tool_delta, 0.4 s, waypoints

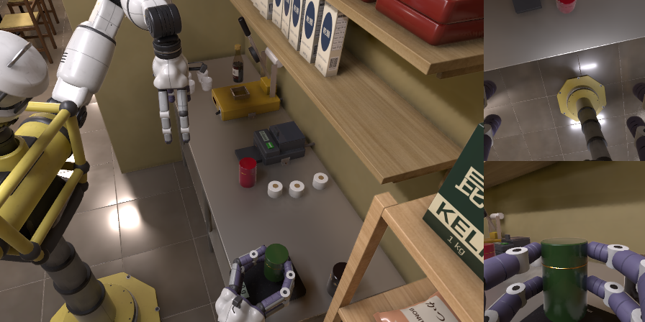R 100 994 562, 59 -12 80, 81 0 -59, 63, tips 30 -44 234, 29 45 234, -29 45 234, -29 -44 234. L -225 753 1002, 0 100 0, 9 0 -100, 202, tips 29 117 235, 29 -117 235, -29 -117 235, -29 117 235. Camera 1123, 0 70 72, 100 0 0

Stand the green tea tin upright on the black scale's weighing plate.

R472500494500500501485t500527491i500460486m500459486r500539486 L501499501500500500500
